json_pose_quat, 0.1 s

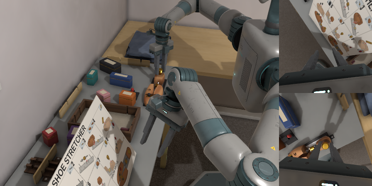R 411 -397 71, 0 0 -100, -79 -61 0, 37. L 502 312 192, 30 5 -95, 75 -63 20, 60. Base. Camera 582 1069 905, -4 -83 -55, -100 3 2
{"right": {"position": [0.411, -0.397, 0.071], "rotation": [0.000, -0.897, 0.442, 0.002], "gripper": 0.037}, "left": {"position": [0.502, 0.312, 0.192], "rotation": [0.042, 0.892, 0.427, 0.146], "gripper": 0.060}, "base": [0.000, 0.000, 0.000]}

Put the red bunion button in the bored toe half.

{"right": {"position": [0.410, -0.397, 0.078], "rotation": [-0.001, -0.897, 0.442, -0.001], "gripper": 0.041}}
